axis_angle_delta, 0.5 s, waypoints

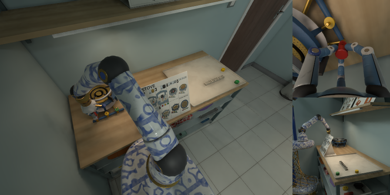R 533 230 881, 6 -1 -100, -53 85 -4, 25, tips 0 -18 145, 18 8 144, -20 11 146. Base. Camera 7 117 1601, 55 -28 -79, -46 -89 0

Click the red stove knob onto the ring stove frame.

position: 0.0 0.2 -1.0; gripper: 1.0; thumb: 0.0 1.6 -0.8; index: -2.4 -1.0 -1.4; middle: 2.8 -1.5 -1.6
